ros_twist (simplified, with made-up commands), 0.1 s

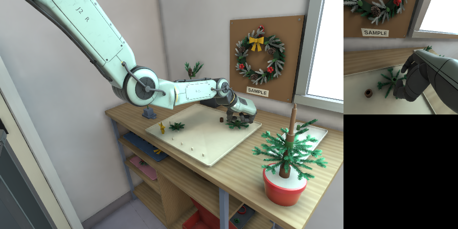R 737 83 43, 19 32 -93, 85 -52 0, 14, tips 22 33 129, 23 80 131, 8 53 90, -13 48 80. Camera 73 -480 521, 44 78 -44, 84 -54 -12

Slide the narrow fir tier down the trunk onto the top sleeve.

twist: {linear: {x: 0.014, y: 0.049, z: -0.071}, angular: {x: 0.00, y: 0.00, z: 0.00}}
gripper: {position: 0.014}
thumb: {thumb_x: 0.000, thumb_y: 0.013, thumb_z: 0.000}
index: {index_x: -0.001, index_y: -0.012, index_z: 0.005}
middle: {middle_x: 0.000, middle_y: 0.000, middle_z: 0.000}
ring: {ring_x: 0.000, ring_y: 0.000, ring_z: 0.000}
